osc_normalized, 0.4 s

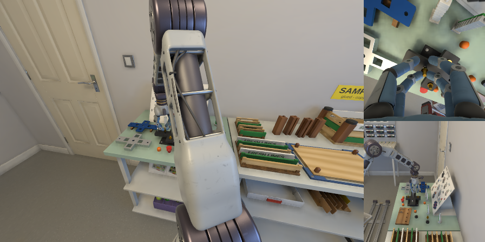R 773 -329 83, 0 0 -100, -55 -84 0, 16, tips 18 -16 147, 18 16 146, -18 11 146, -18 -10 146. Base. Head -52 31. Camera 295 119 511, 52 -68 -51, -79 -61 0

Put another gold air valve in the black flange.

[-0.013, -0.001, -0.053, -0.002, 0.025, 0.000, 0.74, 0.000, 0.000, 0.000, 0.000, 0.000, 0.000, 0.000, 0.000, 0.000, 0.000, 0.000, 0.000, 0.000, 0.000, 0.000, 0.000, 0.000]
